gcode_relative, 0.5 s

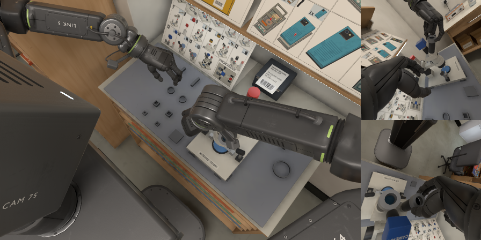R 363 11 281, 61 0 -79, -68 51 -53, 31, tips 12 15 105, 20 58 105, 5 59 105, -8 36 47, -18 35 43. L 402 190 270, 10 -24 -97, -37 89 -26, 38, tips 13 -14 104, 19 -65 105, 5 -65 105, -9 -34 55, -18 -33 50. Base. Camera 144 -141 883, 28 32 -91, 68 -73 -5

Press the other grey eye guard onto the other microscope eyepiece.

T1 G91 G1 X4.0 Y-0.8 Z-5.3 A0.0 B0.0 C0.0 S15.7
T2 G91 G1 X0.0 Y0.0 Z0.0 A0.0 B0.0 C0.0 S38.8
